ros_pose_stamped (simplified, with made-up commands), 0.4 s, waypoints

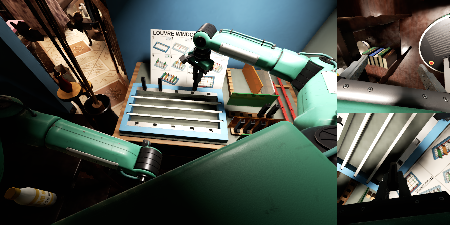R 581 -379 176, 0 0 -100, 96 29 0, 17. L 298 65 90, 16 46 -87, -66 -61 -44, 110. Base. Head -24 56. Camera 121 -31 712, 52 -22 -83, -40 -92 0
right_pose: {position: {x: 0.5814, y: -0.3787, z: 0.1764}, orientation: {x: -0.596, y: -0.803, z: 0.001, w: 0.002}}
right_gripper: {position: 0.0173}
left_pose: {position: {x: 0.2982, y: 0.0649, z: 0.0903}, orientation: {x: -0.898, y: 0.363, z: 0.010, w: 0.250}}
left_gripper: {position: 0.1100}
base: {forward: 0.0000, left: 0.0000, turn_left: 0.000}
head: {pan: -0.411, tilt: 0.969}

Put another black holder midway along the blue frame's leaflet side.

right_pose: {position: {x: 0.6345, y: -0.3250, z: 0.1723}, orientation: {x: -0.335, y: -0.942, z: 0.001, w: 0.001}}
right_gripper: {position: 0.0003}
left_pose: {position: {x: 0.2983, y: 0.0648, z: 0.0903}, orientation: {x: -0.898, y: 0.363, z: 0.010, w: 0.250}}
head: {pan: -0.412, tilt: 0.968}
